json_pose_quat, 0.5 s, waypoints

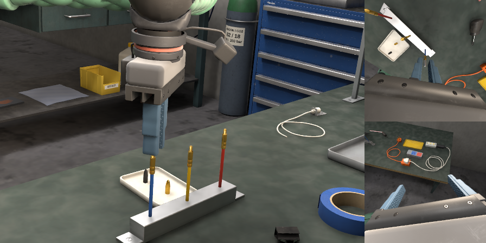R 869 -27 1157, 38 68 -63, 92 -31 22, 110. L 622 793 942, -1 0 -100, 98 -18 -1, 16. Camera 1296 868 1220, -94 -5 -34, -8 99 6
{"right": {"position": [0.869, -0.027, 1.157], "rotation": [0.162, -0.706, -0.563, -0.398], "gripper": 0.110}, "left": {"position": [0.622, 0.793, 0.942], "rotation": [0.002, -0.768, -0.641, 0.003], "gripper": 0.016}}

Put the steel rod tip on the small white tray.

{"right": {"rotation": [0.162, -0.706, -0.562, -0.399]}, "left": {"position": [0.622, 0.792, 0.943], "rotation": [0.001, -0.987, -0.161, 0.000], "gripper": 0.000}}
